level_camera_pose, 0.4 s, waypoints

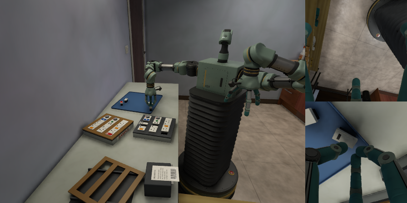R -23 592 1195, 0 100 0, 2 0 -100, 11, tips 0 -24 146, 7 4 147, -7 4 147. L 428 363 716, 0 100 0, -70 0 72, 142, tips 0 82 147, 71 -41 147, -71 -41 147. Base. Camera 658, -1 43 90, 100 1 0
R494648549500600500502500400011t500500500i500500500m500500500 L607591429500600500430500572142t500500500i500500500m500500500 B500500500

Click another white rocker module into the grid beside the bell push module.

R494648548500600500502500400011i499500500
